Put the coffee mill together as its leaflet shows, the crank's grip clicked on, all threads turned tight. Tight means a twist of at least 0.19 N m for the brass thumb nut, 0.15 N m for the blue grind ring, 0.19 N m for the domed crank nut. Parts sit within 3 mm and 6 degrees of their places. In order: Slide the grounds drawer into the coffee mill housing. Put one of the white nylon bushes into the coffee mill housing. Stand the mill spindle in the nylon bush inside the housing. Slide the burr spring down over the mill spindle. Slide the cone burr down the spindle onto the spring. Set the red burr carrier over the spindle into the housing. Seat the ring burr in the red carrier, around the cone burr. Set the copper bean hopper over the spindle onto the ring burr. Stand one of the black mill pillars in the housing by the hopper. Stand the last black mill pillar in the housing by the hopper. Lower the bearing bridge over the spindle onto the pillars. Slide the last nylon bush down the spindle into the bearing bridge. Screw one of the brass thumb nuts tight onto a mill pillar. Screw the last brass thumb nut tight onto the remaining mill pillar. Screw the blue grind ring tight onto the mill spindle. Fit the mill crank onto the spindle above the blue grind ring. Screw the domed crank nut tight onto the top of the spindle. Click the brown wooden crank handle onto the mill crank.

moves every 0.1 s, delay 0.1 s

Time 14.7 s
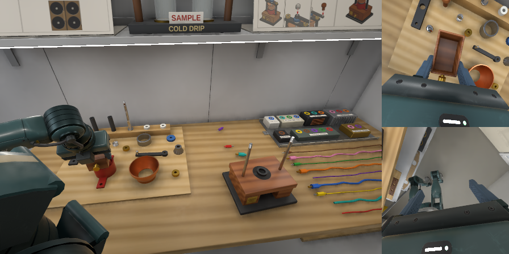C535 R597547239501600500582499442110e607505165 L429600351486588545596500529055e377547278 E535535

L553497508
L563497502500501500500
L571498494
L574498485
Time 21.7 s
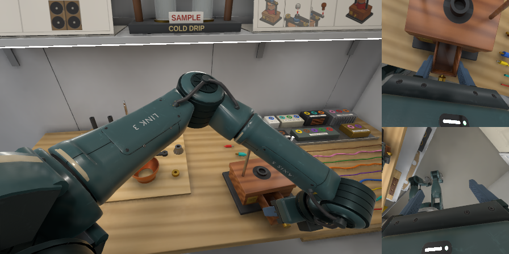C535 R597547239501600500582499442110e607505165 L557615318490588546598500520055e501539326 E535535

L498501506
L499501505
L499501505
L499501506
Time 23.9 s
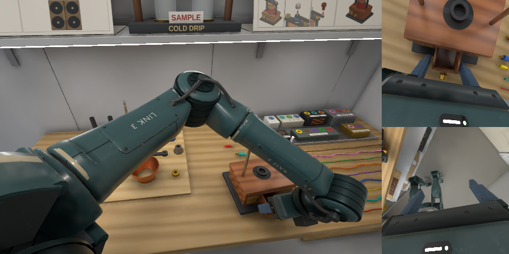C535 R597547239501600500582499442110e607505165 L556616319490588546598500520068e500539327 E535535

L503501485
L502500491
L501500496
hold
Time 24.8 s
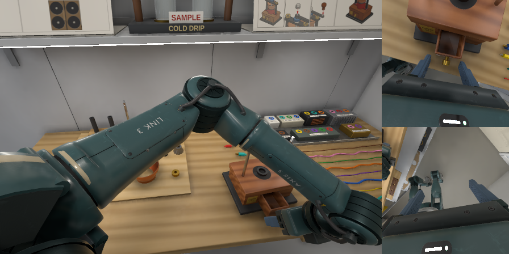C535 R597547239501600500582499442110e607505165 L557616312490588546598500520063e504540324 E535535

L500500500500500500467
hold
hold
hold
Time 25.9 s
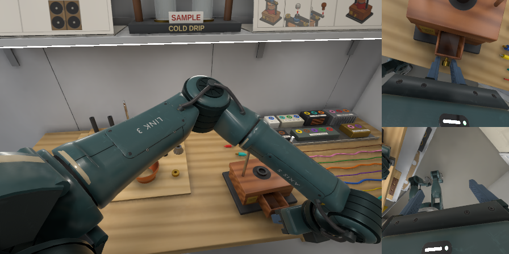C535 R597547239501600500582499442110e607505165 L557616313490588546598500521026e503540324 E535535

L497500516
L497499518
L496499517
L496500516
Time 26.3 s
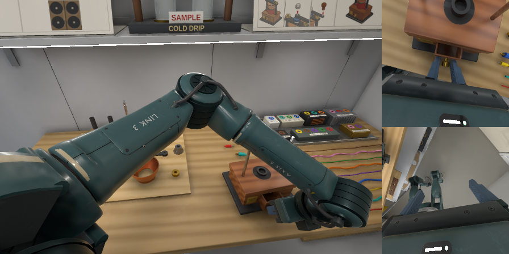C535 R597547239501600500582499442110e607505165 L556616319490588546598500520026e500539327 E535535

L497500513
L498500510
L499500505
L500500502
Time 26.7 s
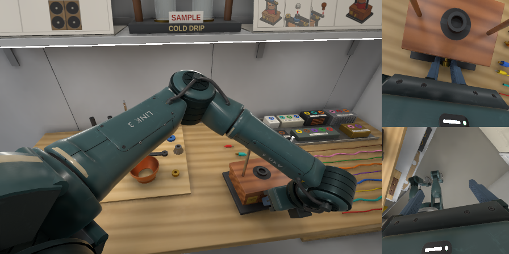C535 R597547239501600500582499442110e607505165 L555616325490588546598500520026e497539329 E535535

hold
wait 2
L500500500501500500509
hold
hold
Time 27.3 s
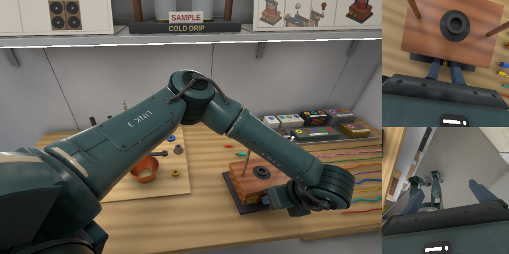C535 R597547239501600500582499442110e607505165 L555616325490588547598500521033e497539329 E535535

hold
L500497499
L501492496
L499483492
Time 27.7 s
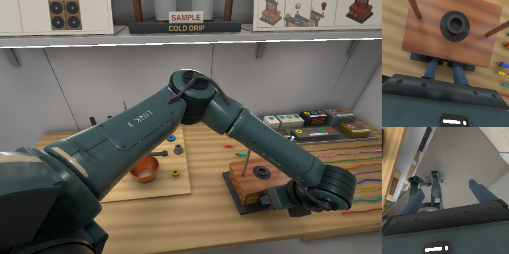C535 R597547239501600500582499442110e607505165 L555615325490588547598500520035e497539329 E535535

L495475490
L484469493
L468468499
L455469506
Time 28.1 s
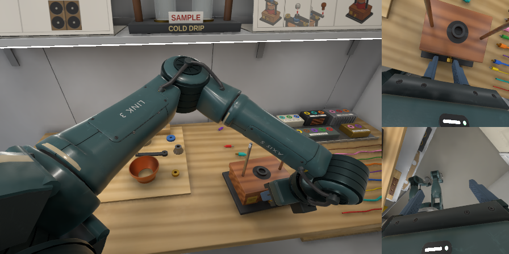C535 R597547239501600500582499442110e607505165 L550604322491588547598500520035e495533330 E535535

L448471512e450476517
L447479522e443483516
L449492533499500501500e440492513
L451501543
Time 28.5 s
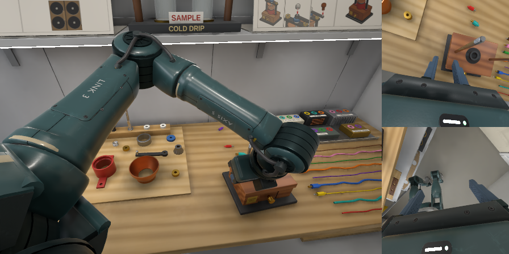C535 R597547239501600500582500442110e607505165 L528593329491588547598499520035e474524338 E535535

L454506547
L455508548
L455508549e444507495
L455508549
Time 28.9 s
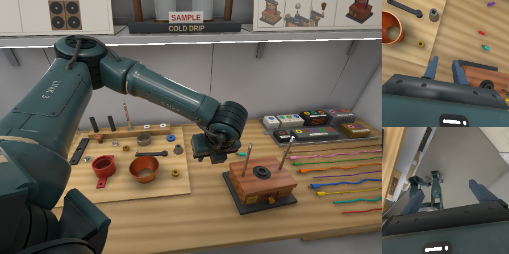C535 R597547239501600500582500442110e607505165 L509596349491588546598500520035e447526340 E535535

L455508549
L455508548
L455508549e462510486
L455508549e468508486
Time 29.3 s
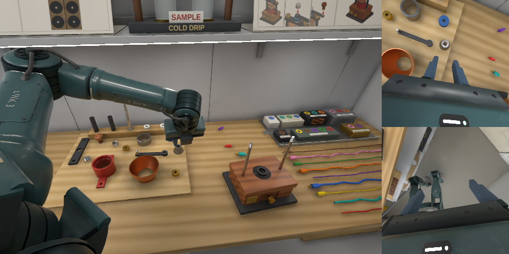C535 R597546239501600500582499442110e607505165 L487599373490588546598500520035e421531334 E535535

L455507549e473510487
L455508549500500500500e481509490
L455508549e486507492
L457507548e493505496
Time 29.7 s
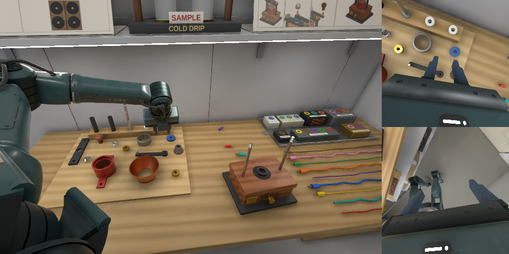C535 R597547239501600500582499442110e607505165 L470603392490588546598500520035e413534330 E535535

L458507546e498503499
L464506539
L475505527
L487502516
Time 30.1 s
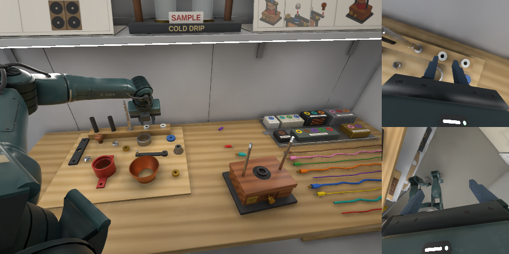C535 R597547239501600500582499442110e607505165 L453606410490588546598500520035e412536330 E535535

hold
hold
hold
hold
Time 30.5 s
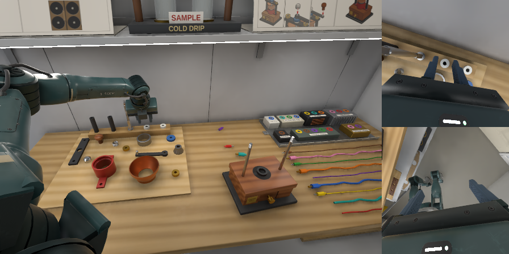C535 R597547239501600500582499442110e607505165 L451606413490588546598500520035e412537330 E535535

hold
L500503500
L501507500
L501512501
L501515501
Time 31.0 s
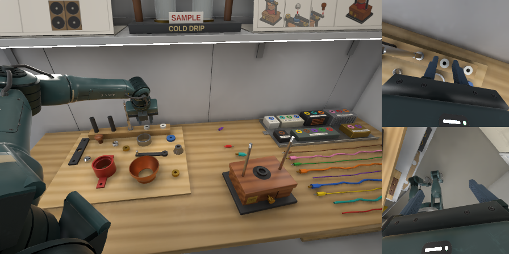C535 R597547239501600500582499442110e607505165 L451609413490588546598500520035e413537331 E535535

L500514500
L500509500
L500504500
hold
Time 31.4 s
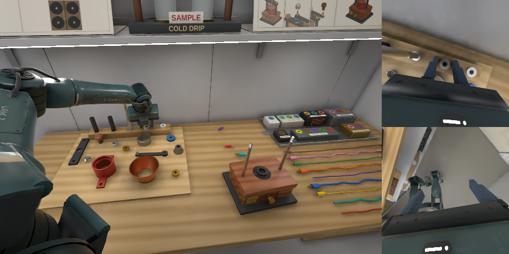C535 R597547239501600500582499442110e607505165 L451613413490588546598500520035e414538331 E535535

hold
L500500500500500500465
hold
hold
hold
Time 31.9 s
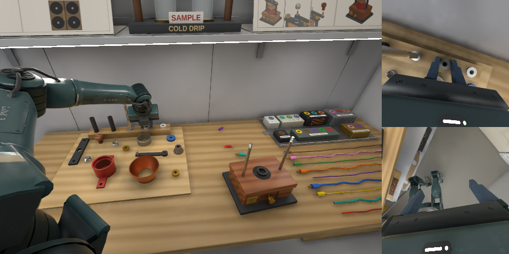C535 R597547239501600500582499442110e607505165 L451613413490588546598500520026e414539331 E535535

hold
L501494500
L501488499
L505482495
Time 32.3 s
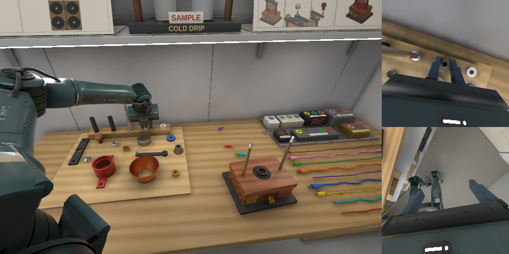C535 R597547239501600500582499442110e607505165 L451611413490588546598500520025e414538331 E535535

L511480488
L522485475
L532492463
L539494455
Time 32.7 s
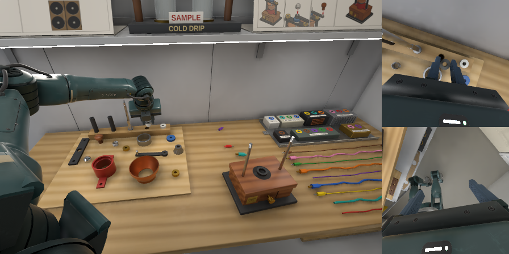C535 R597547239501600500582499442110e607505165 L456605407490588546598500520025e412537330 E535535

L541494451
L541494451
L542495451e516491509
L544495450
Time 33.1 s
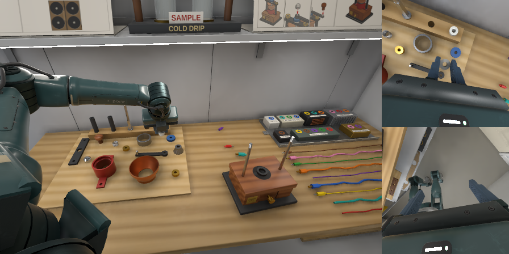C535 R597547239501600500582499442110e607505165 L476602385490588547598500520025e415535331 E535535

L544494450
L542495450
L542495451e540491515
L542495452e547487513
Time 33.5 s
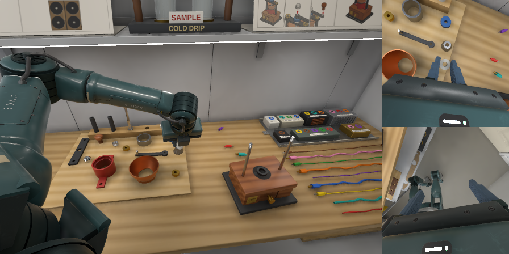C535 R597547239501600500582499442110e607505165 L492599366490588546598500520025e425532336 E535535

L542495451
L543494451
L543493451500499499500
L542494452e561494499
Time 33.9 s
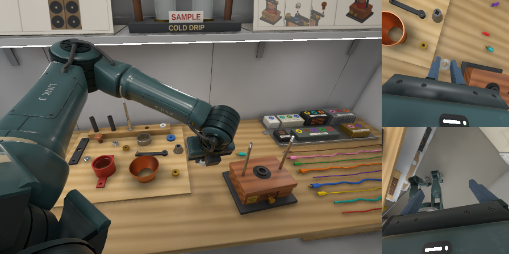C535 R597546239501600500582499442110e607505165 L510597344490588546598500520025e447527341 E535535

L543494453e562495494
L545494464e557498490
L547494479e550499487
L550493500
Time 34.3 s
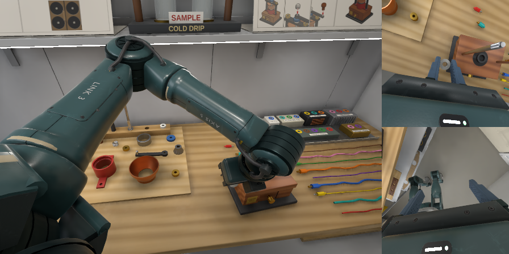C535 R597547239501600500582499442110e607505165 L528594325490588546598500521025e473526338 E535535

L551493517
L541497528
L528502531501501499500
L513508530
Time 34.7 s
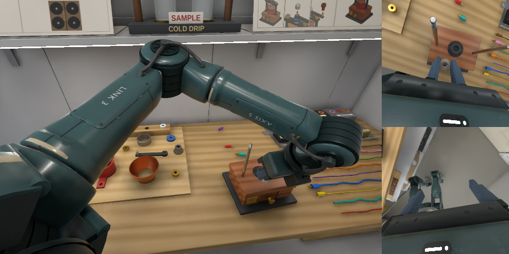C535 R597547239501600500582499442110e607505165 L548592329490588546598500522025e487527333 E535535

L501512528
L496511521
L496507513
L498503506
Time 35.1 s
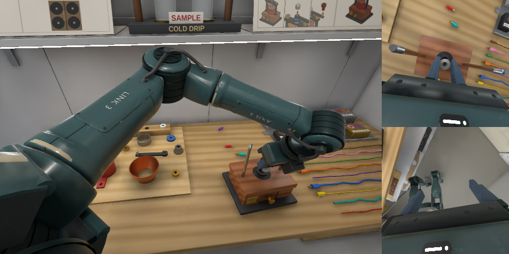C535 R597547239501600500582499442110e607505165 L551596340491588546598499521025e486530334 E535535

hold
hold
hold
L500501500
L500503501
